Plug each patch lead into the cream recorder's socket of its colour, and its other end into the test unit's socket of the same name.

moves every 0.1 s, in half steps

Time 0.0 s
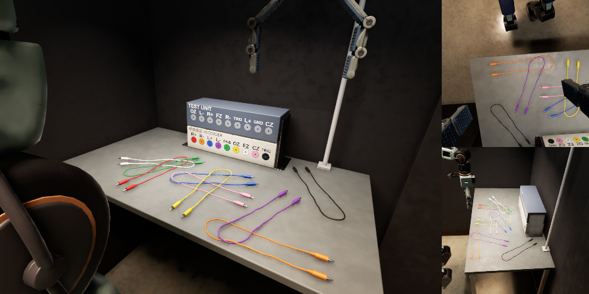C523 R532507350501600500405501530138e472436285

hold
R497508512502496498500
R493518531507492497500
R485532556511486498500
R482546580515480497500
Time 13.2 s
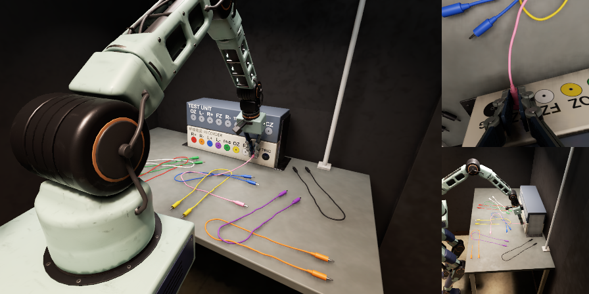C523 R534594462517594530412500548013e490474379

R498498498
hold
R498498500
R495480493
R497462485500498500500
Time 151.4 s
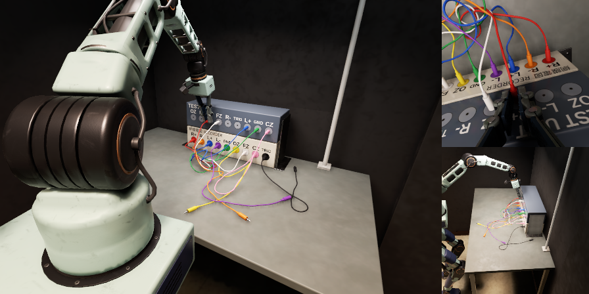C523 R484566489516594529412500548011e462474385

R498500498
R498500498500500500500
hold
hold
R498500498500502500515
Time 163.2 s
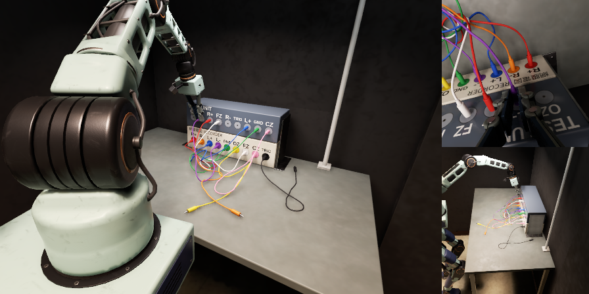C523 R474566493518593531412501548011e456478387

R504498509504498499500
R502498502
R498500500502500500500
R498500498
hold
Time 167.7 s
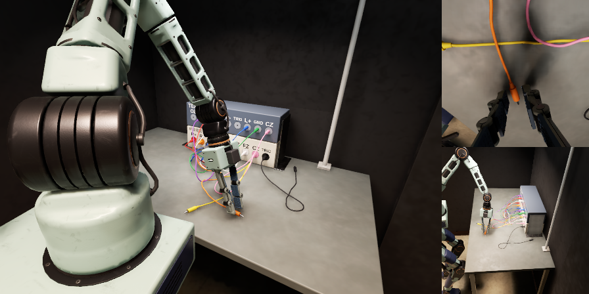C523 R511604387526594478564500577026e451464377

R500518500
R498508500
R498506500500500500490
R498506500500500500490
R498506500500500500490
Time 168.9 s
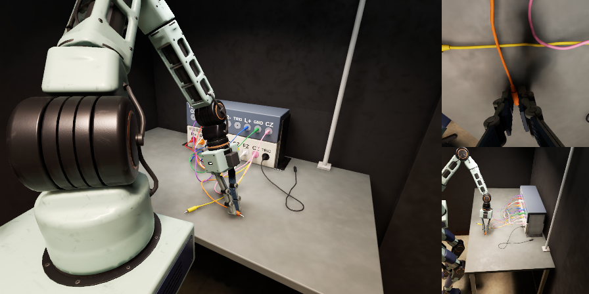C523 R511605387527594479564499577010e451465378

R501482504
R499460512
R496434520500498502500
R495420530498492500500
R490418551498476500500
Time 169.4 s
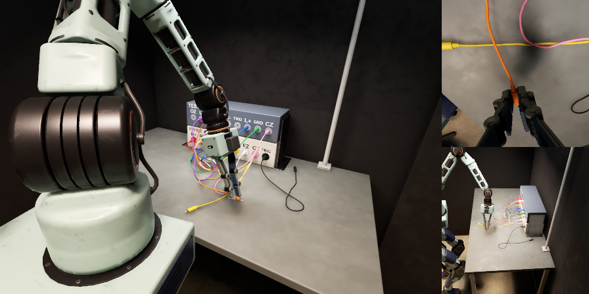C523 R510592391527594479561500579010e448458370

R484430572498460500500
R479442592500444500500
R477456601500432500500
R475460609500426500500
R474462607500426500500
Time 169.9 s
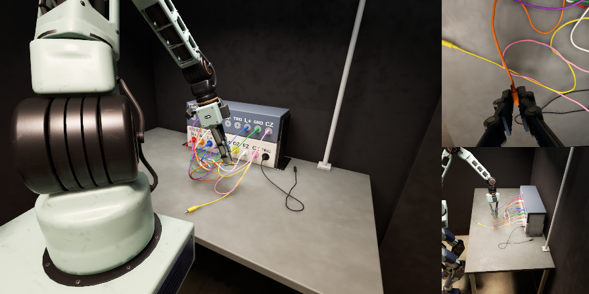C523 R504577416534594495512501599010e446453363

R475462611502424500500
R477464610502424500500
R481466611502426500500
R485466609502426502500
R490470608500426502500
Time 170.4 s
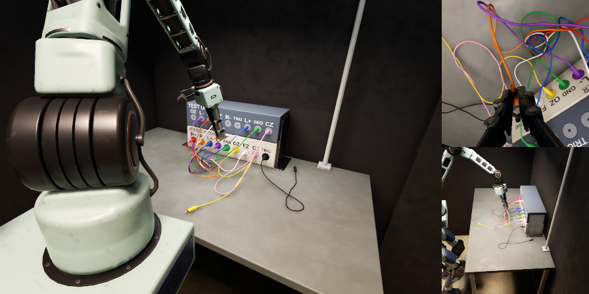C523 R498567446529594519444501583010e455452363

R497474606500428500500
R503488595502442500500
R510500582502456502500
R514514556502476502500
R514520536
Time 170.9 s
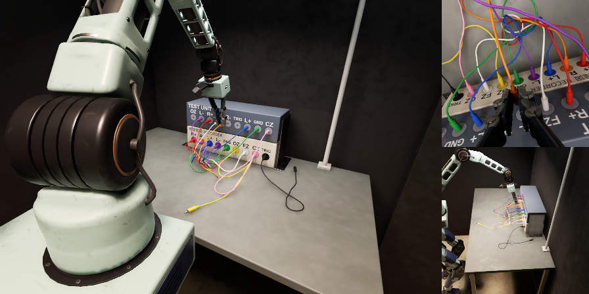C523 R499564469516594529412500548010e468459372

R509514516
hold
hold
hold
hold
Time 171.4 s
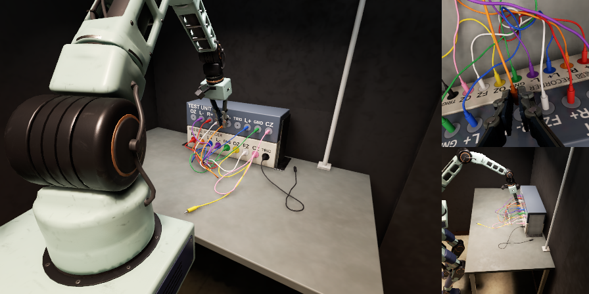C523 R500566472516594530412500548010e469461374

R505500507
R509500516
R509502516
R507500514
R507498514502498498500
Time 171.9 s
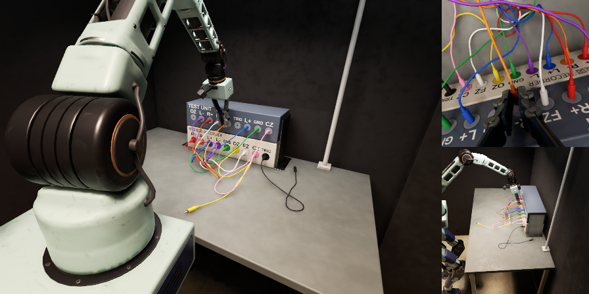C523 R502566475516594530412500548010e470464376

R509498516
R510498521502500498500
R513498525505500497500
R513496525507500497500
R514496528
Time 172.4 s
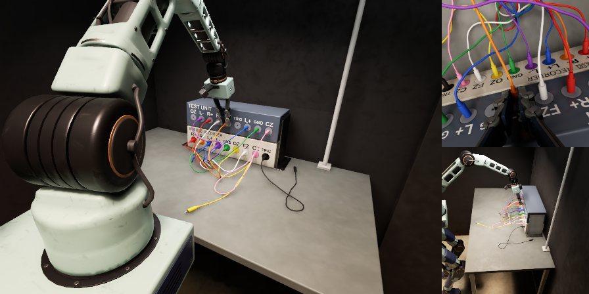C523 R504566478517594530412500548010e471466378

R513496523
R512496521
R507498516507500497500
R504498509504500499500
R502500502
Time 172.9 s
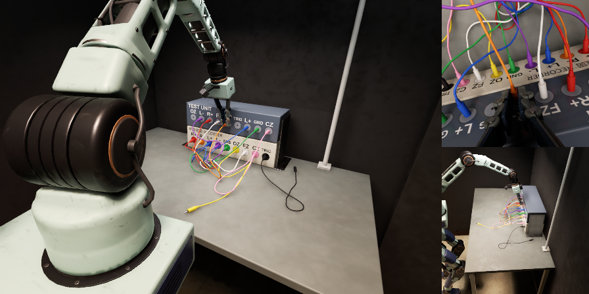C523 R504566478517594530412500548010e471467379

R498500500502500500500
R498500498
hold
hold
R498500498498500500515
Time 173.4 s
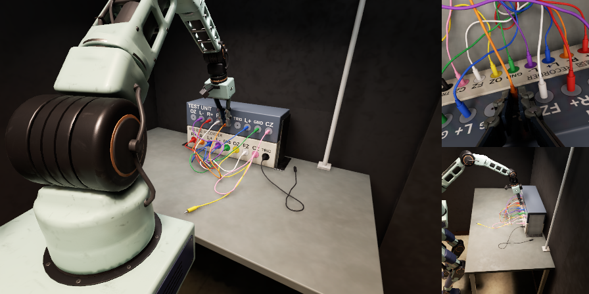C523 R504566478516594530412500548010e471466378

hold
hold
R500500500
hold
hold
R497490495
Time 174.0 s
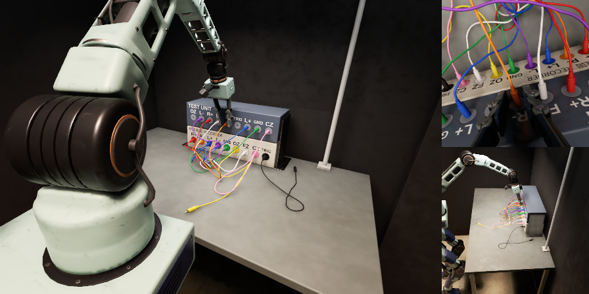C523 R504566477517594530412500548026e471466378

R494472490
R503456478500496500500
R521448464500490500500
R550458452500482500500
R577484448500476502500
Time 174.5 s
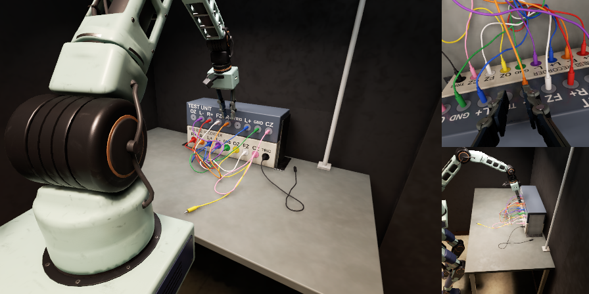C523 R508555470515594531409501541026e474458369

R592502447500472502500
R598506446500470502500
R598508448500470500500
R599514451500470500500
R600522455500472500500
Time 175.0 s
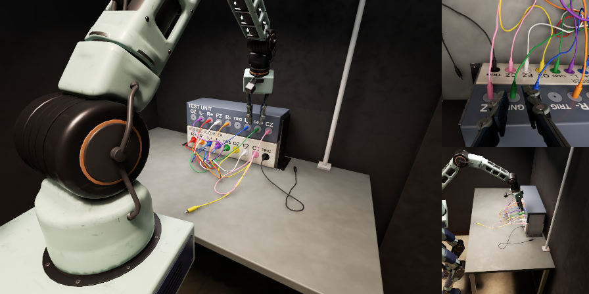C523 R535557456505594534401500515026e493457360

R598530465500476502500
R596542477500480500500
R593556486500486500500
R589568498500490500500
R582578508
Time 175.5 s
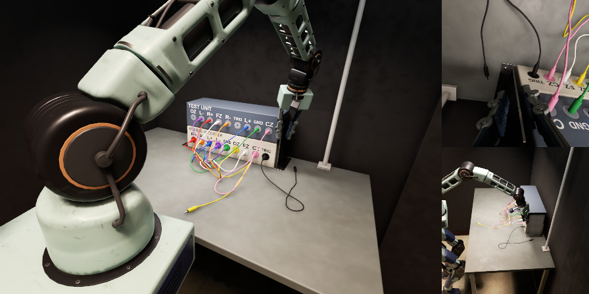C523 R561569450499594534400499498026e513471361

R573580514
R566574517
R554560514
R539542511501500496500
R521522507
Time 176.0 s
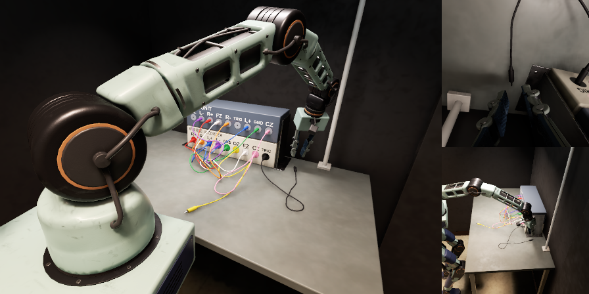C523 R578587453499594534400500497026e524493367

R507510504
hold
hold
R500498500
hold
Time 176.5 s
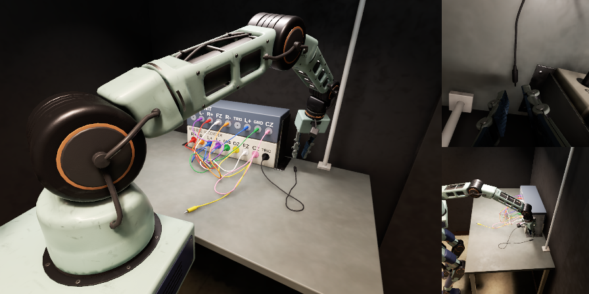C523 R579589454500594534400500498026e524494367

R500502500500502500500
R498514500500510500500
R496530501500520500500
R494544501500530500500
R492552498500532500500
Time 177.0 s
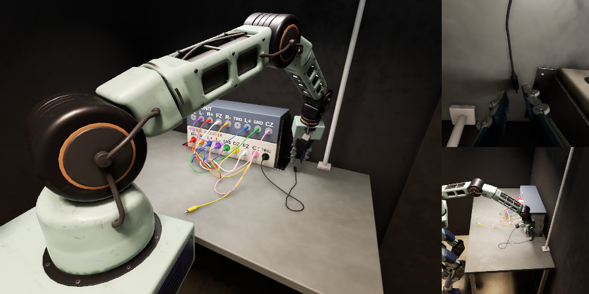C523 R578596454505594534401500515026e522494369

R494548499500522500500
R498540500500510500500
R500528498
R500518498
R500510500
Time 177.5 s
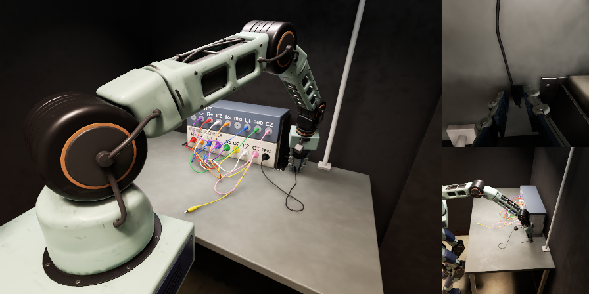C523 R577604453507594534402500522026e522497371

hold
hold
R500506500500500500490
R500506500500500500490
R500506500498500500490
R502504500498500500482
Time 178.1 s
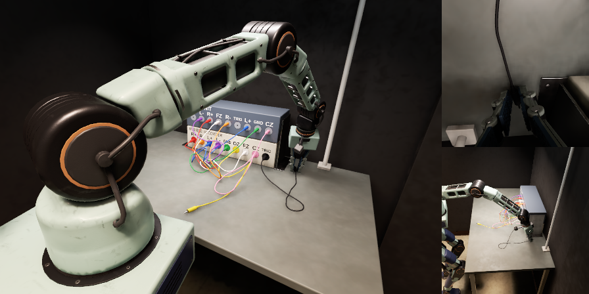C523 R577604454507594534402500522015e521497371

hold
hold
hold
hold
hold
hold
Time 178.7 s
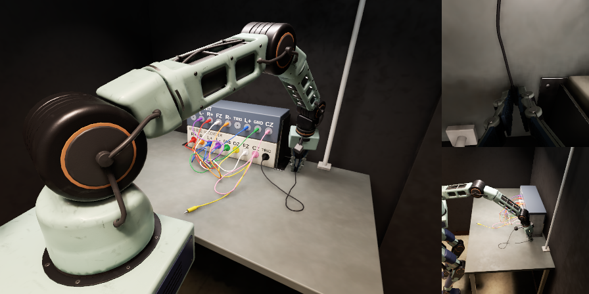C523 R577604454507594533402500522011e521497371

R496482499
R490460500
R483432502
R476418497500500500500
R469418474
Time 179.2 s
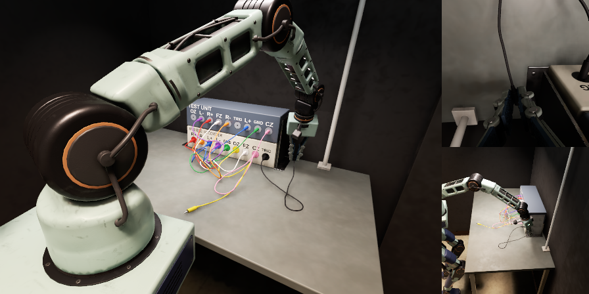C523 R573589453508594534402500522011e518487369

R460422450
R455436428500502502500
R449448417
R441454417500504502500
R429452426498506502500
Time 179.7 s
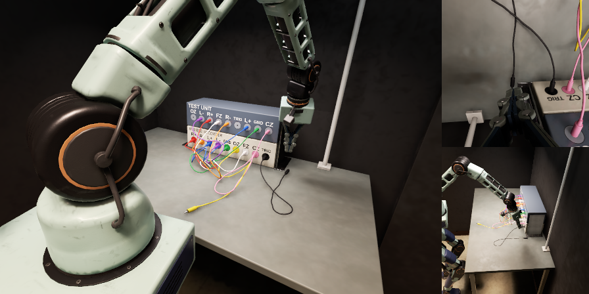C523 R558573433509594534403500525000e507461354

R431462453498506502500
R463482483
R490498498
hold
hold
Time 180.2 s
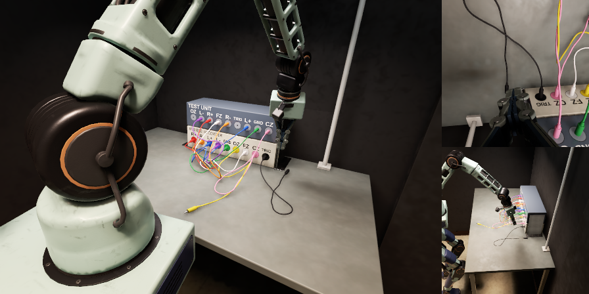C523 R551569429509594533404500526000e500453349

R502502502500500500510
R509512512502506498507
R520526527504512499514
R535544545507520497500
R545558555509526496518
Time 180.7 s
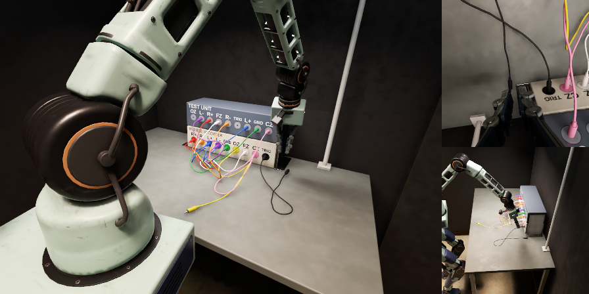C523 R557577436514593535407500537018e502458354

R546560560512528494500
R544558557510526494503
R535544545507520495500
R524530532507514495500
R513512515505508497500
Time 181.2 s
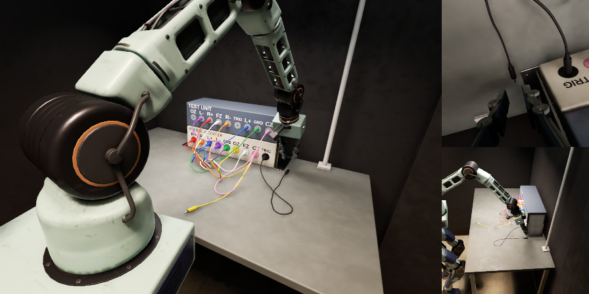C523 R566589448524589538416500554025e505471368

hold
hold
hold
R498524498500500500497
R497550497500500500495
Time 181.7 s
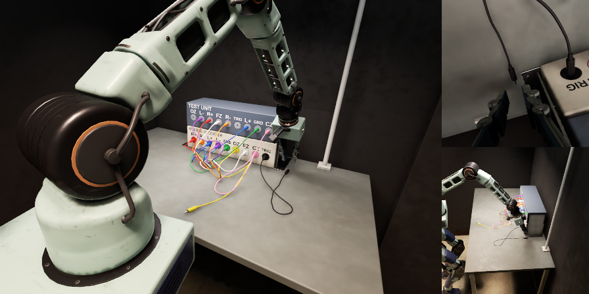C523 R566592448524589538416500555022e505473369

R497562497
R498558498
R500546500
R500532500
R498516500
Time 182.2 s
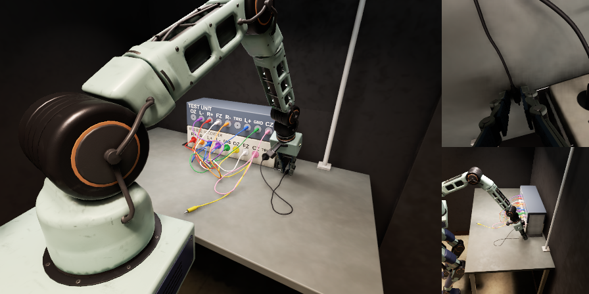C523 R566604448525589539416500555020e509480372

hold
R498506500498498500500
R498506498498498500490
R500506498498500500480
hold
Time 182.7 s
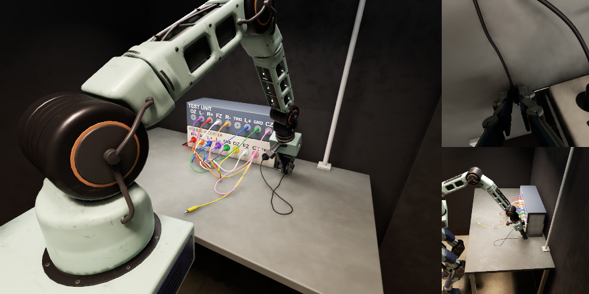C523 R566604448525589538416500554011e509480372

hold
R500506498
hold
hold
hold
R497484487
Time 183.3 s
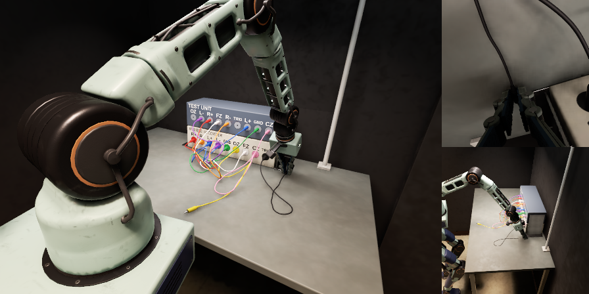C523 R566604448525589538416500554011e509480372

R489462475
R481432465502498500500
R473418457
R461412448500496502500
R443410444498494502500
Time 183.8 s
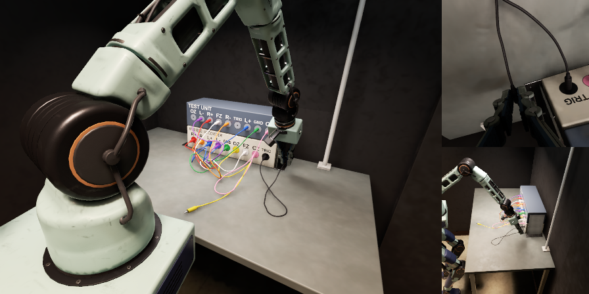C523 R559587438524589539415500553011e503463361

R432412446498494502500
R425416452498494502500
R411422469
R401432494500496502500
R395448521
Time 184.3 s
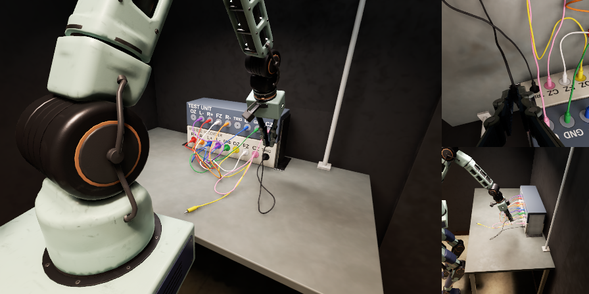C523 R537565428523589540413500548011e484445345

R392462541
R396476559
R407484573
R426498592
R450510603
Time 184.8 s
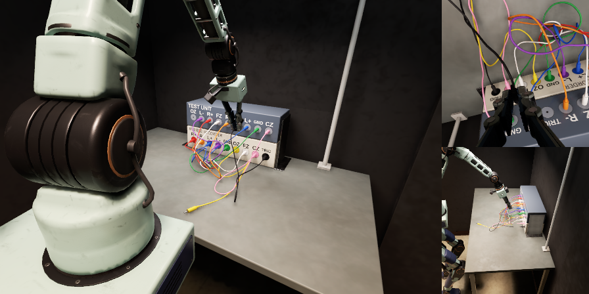C523 R511559445522589540412500548011e468445351

R475522603
R497528587
R509528559
R514524536
R513512517
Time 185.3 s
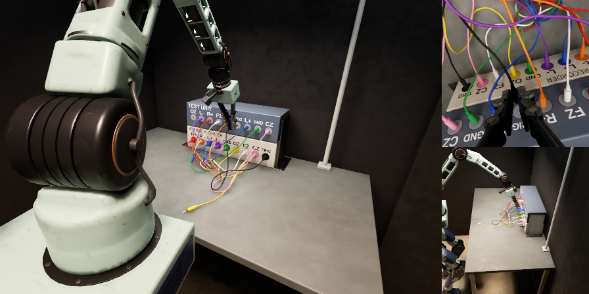C523 R509566465521589539412500548011e469456368

hold
R500500500
hold
hold
hold
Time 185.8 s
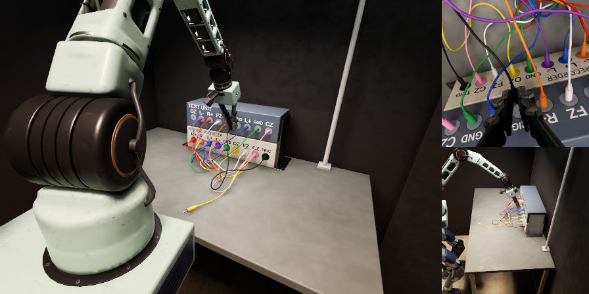C523 R510566466521589540412499548011e469456368

R507498506
R511498513
R511498515
R509498516
R507498516500500498500
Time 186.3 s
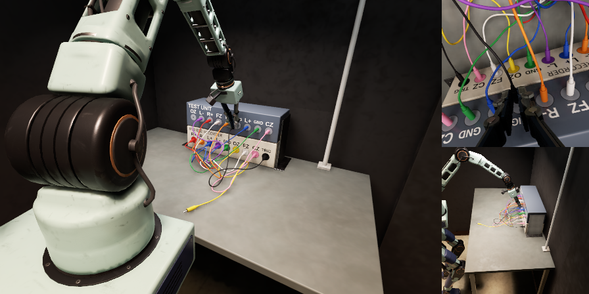C523 R512565469521589540412499548011e471458370

R509500516
R512496519502500498500
R515494526505500497500
R515494526507500497500
R518494529
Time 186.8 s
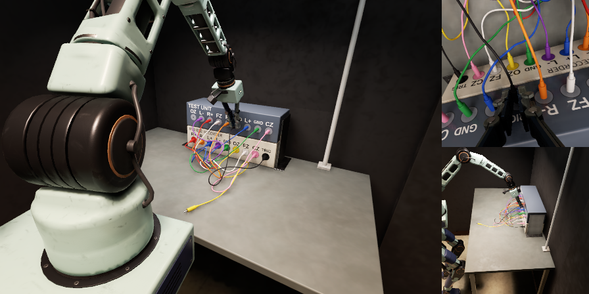C523 R513566471522590539412500548011e471460373

hold
hold
R509496514
R505498507505500497500
R502498502502500498500
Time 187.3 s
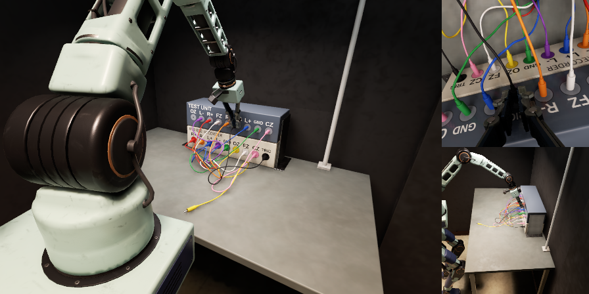C523 R514566472522589540412500548011e472460373

R500500498
R501500496500500500500
hold
hold
R498500498500500500515
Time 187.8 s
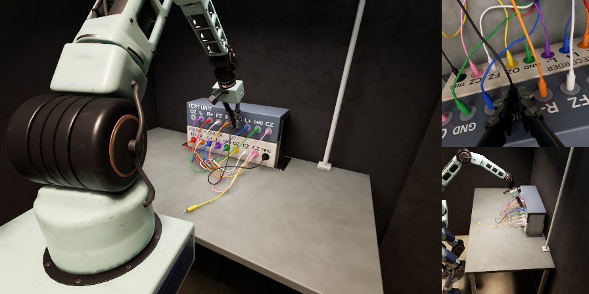C523 R514565472521589540412500548011e472460372

hold
hold
hold
R500496498
R497480493
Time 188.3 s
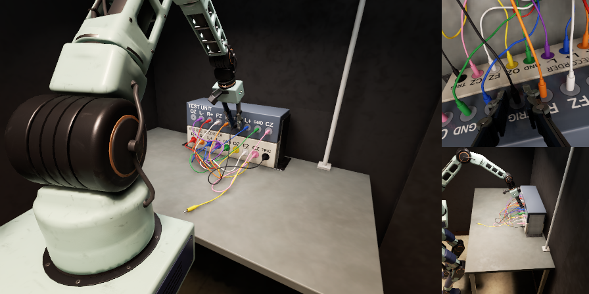C523 R513565472521589540412500548026e471460372

R491464484500498500500
R481456465500482500500
R476466445498464502500
R474494435496446501500
R469522429496430501500
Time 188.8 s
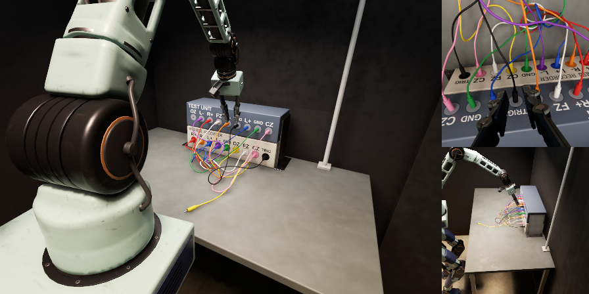C523 R508558461511590543403501524026e477450359

R469532429495426503500
R469534427495424503500
R469532427496424501500
R467534427496424501500
R469534427498424502500
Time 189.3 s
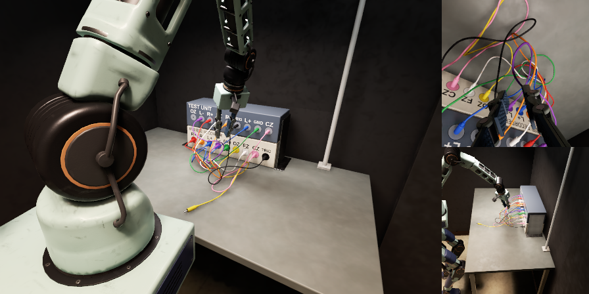C523 R500566441483591537410501457026e495450346

R469534427498424502500
R471532428496428499500
R472532426496426499500
R471532428496426499500
R474532426498426498500
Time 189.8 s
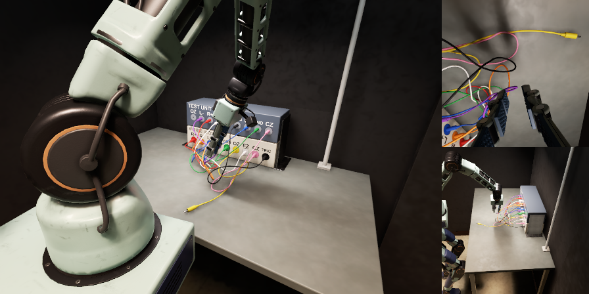C523 R493575421465592516460500408026e507454343

R472532426498426498500
R473532428498428498500e508510510
R474534426498426498500
R473530430498428498500
R475528431500432498500
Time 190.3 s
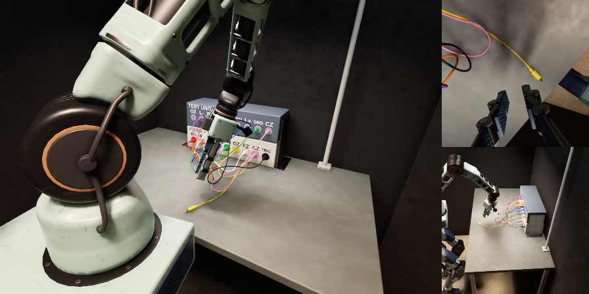C523 R485584401466593490529500404026e509457345

R479526440500440498500
R484520453500452498500
R488512471500468498500
R495506485
R499502496500496500500
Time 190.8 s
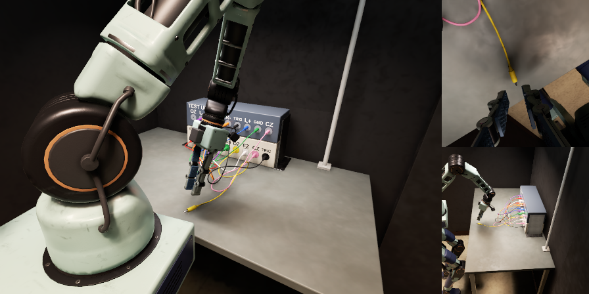C523 R481589390473594479562500422026e509457346

hold
hold
hold
hold
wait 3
R502524502
